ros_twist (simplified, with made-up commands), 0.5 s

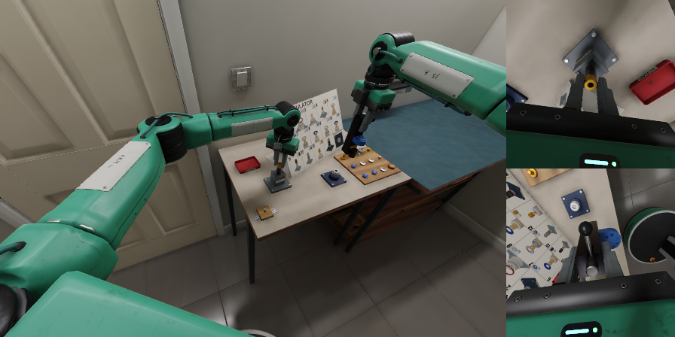R 754 -155 308, 0 0 -100, -87 -49 0, 32. L 716 77 120, 0 1 -100, 24 97 1, 20. Base. Camera 138 22 626, 70 20 -68, 27 -96 0

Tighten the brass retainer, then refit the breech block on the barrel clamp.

right_twist: {linear: {x: 0.000, y: 0.000, z: 0.000}, angular: {x: 0.00, y: 0.00, z: 0.00}}
right_gripper: {position: 0.021}
left_twist: {linear: {x: -0.001, y: 0.001, z: 0.000}, angular: {x: 0.00, y: 0.01, z: 0.11}}
left_gripper: {position: 0.027}
cmd_vel: {linear: {x: 0.000, y: 0.000}, angular: {z: 0.000}}
